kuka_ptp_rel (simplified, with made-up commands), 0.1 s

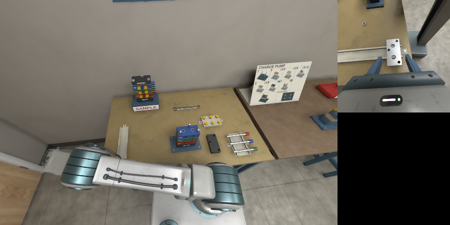R joints -88 72 -13 61 -2 91 -19, 182 495 80, 11 -70 -71, -99 -16 0, 66. Torso joints 606. Base. Camera -3 152 809, 59 2 -80, 3 -100 0

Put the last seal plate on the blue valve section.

PTP_REL {A1 0.19, A2 1.76, A3 0.22, A4 -1.43, A5 0.02, A6 -0.13, A7 0.26}
